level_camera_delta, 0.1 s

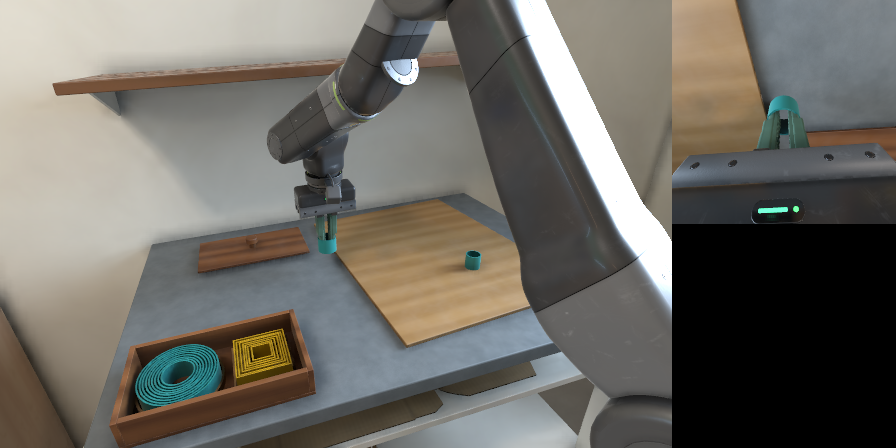R -38 358 691, -3 99 10, -96 0 -29, 10. Base. Camera 437, -2 42 91, 100 5 0

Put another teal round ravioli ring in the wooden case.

R469500454500500500502
